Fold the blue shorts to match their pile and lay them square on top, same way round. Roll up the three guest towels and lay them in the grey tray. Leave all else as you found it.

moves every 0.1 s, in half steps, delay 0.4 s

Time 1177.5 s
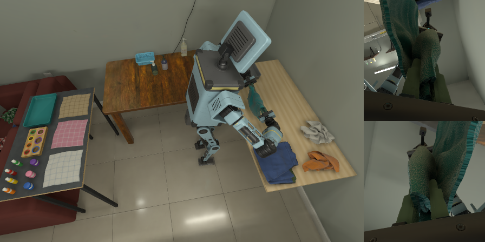C557 R650808486483503599416552484015e620771375 L643809527514503401585449511013e580771621

R504498499495502528500 L504500502497498530500
R503500500496500525500 L504500502497498527500
R501500499496500517500
L500500503500500506500
R499500499500500503500
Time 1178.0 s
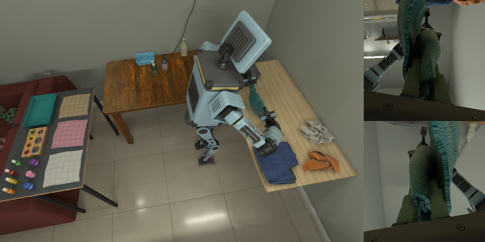C557 R651808486483502599405526483015e622769376 L645809527514502401596475513013e583769621

R499500499
R501500499
hold
hold
hold
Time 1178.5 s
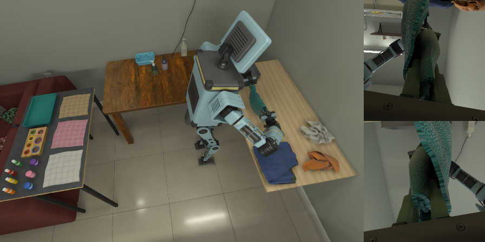C557 R651809486483503599403516483015e622768376 L645808527514502401598484514013e583768621

hold
hold
hold
R501500499498502513500 L501500501499500514500
R503500497497502527500 L501500501496498525500
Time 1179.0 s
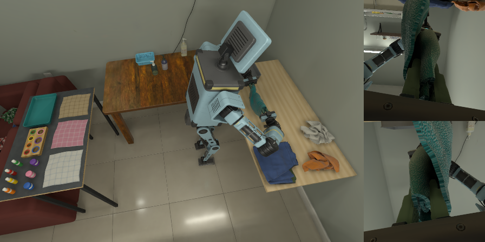C557 R651808486483503599403516483015e622769376 L645808527514502401598484514013e583768621

R504500496497502530500 L503500503495498528500
R504500499497500527500 L503500503497498527500
R504500499496500525500 L503500503497500527500
R504500499496502525500 L503502503496500525500
R504500499497502524500 L504500502497498524500
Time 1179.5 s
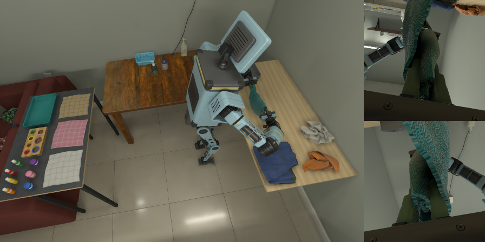C557 R652808486484502599401505484015e623768376 L645808527515502401599495515013e584768621

R504500499496500522500 L503500503497498524500
R504500499496500522500e508486503 L503500503496500522500
R501500499496502522500 L503500500497500521500
R503500497497502521500 L503500500497498521500
R503502497497500521500 L501500501497498521500
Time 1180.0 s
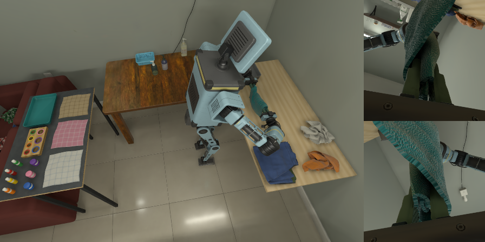C557 R653808486484501599403482485015e624767377 L646808528515502401597518515013e585767621

R503500500497500521500 L501500501497500521500
R503500500497500518500 L503500503497500518500
L501500501499500511500
hold
hold
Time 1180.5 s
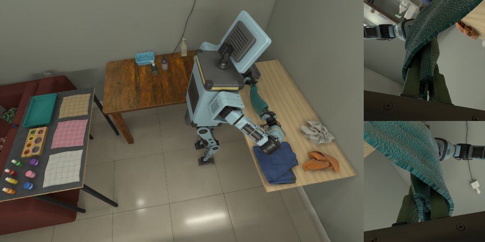C557 R653808486484501599408463486015e625765378 L647808528516502401592537515013e586766620

hold
hold
hold
hold
R500500497500500503500
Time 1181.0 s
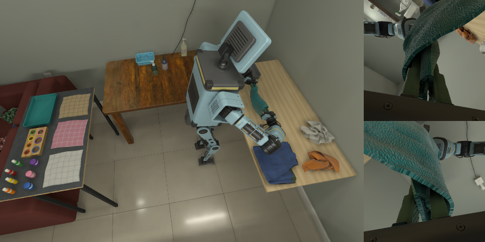C557 R654808486484501599410458486015e626765378 L647808528515502401589542515013e586765620

hold
R500500500
hold
hold
hold
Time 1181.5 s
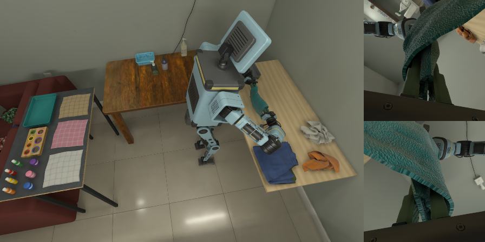C557 R654808486484501599410458486015e626765378 L647808528515502401589542515013e586765620

hold
hold
hold
hold
hold
hold
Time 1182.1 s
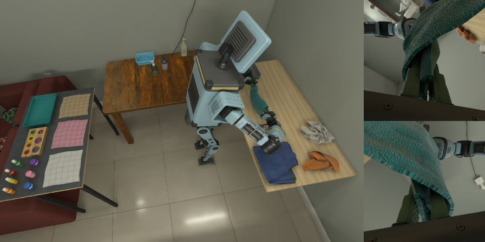C557 R654808486484501599410458486015e626765378 L647808528515502401589542515013e586765620

hold
R501500499497500508500 L501502501498500510500
R504500499498500515500 L504502502498500515500
R504500499497500518500 L505502503497500518500
R504504499496500520500 L505502503499500520500
R504504499496502522500 L504502502497498521500
R504504499496502522500 L504504502496498522500
R504502499496500522500 L503504503497500524500
R504504499496500525500 L503504503497500524500
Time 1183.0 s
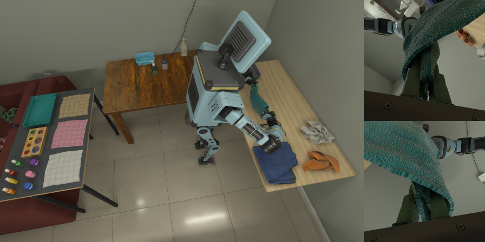C557 R654808486484501599414450487015e626764379 L648809528515502401585550514013e587765620

R503506500496500525500 L503504500498500525500e511488498
R501506499496500525500 L503506500497500527500
R503506497495502528500 L501506501497500527500
R501506499495502528500 L501506501495500528500
R503508500495500528500 L501508501497500530500
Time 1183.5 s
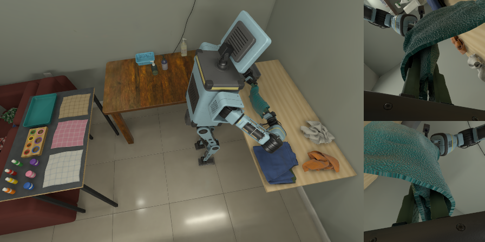C557 R655809487485502599426433490015e628763380 L649809528516502401573567513013e589764619

R503510500494500529500 L501510501497498530500
R501510499495500531500 L501510501497498530500
R500508497495500531500e508490509 L501510501495500531500
R499510499494500532500 L500510500495500531500
R501510499494502532500 L500510503495500531500
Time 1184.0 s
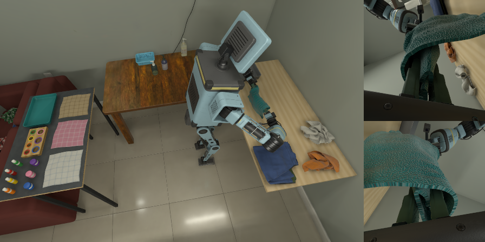C557 R656812487485503599447415494015e630762382 L650812528516503401552585511013e592763618

R500514500494502532500 L500514503497500532500
R500512500494500532500 L500512500497498532500
R499512499492502531500 L499514501499498533500
R499514499490504531500 L497516500502498533500
R496516498487504530500 L496516501504496531500
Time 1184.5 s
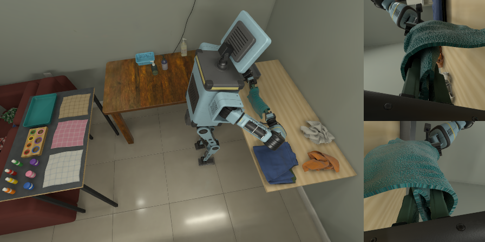C557 R656814487485503599471404499015e631761384 L650814528515503401529596507013e593763617

R493520498485502529500 L493518501504496531500
R490522498487504528500 L490520501505496533500
R490522498487504528500 L489522499507496532500
R489522496485504529500 L489522499505496530500e510486496
R486522496485504529500 L487522498504496531500
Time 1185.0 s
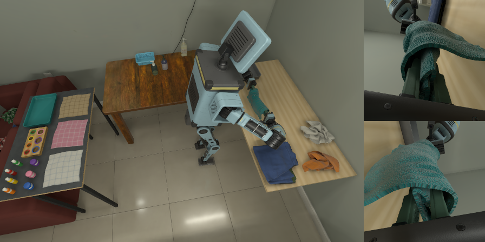C557 R656818486486508599499400508015e632760385 L649818528516508402499600507013e595761616

R485522498487504528500 L485524498505498530500
R485522498487504528500 L485524498507498529500
R486524496486504523500 L485522498507496526500
R485524498483502517500 L483524499509496522500
R482526497482502513500 L482524500513496518500
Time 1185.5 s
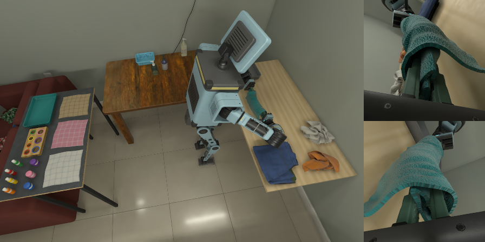C557 R653824486486517598525405520015e633758386 L646824528517517403470595511013e597759615

R480526496481504509500 L480526499516496515500
R478526496481504509500 L477526499518498514500
R478524496481502509500 L476524497516498512500
R478522496481502506500 L479522497515498511500
R479520497483502505500 L479522497515498511500
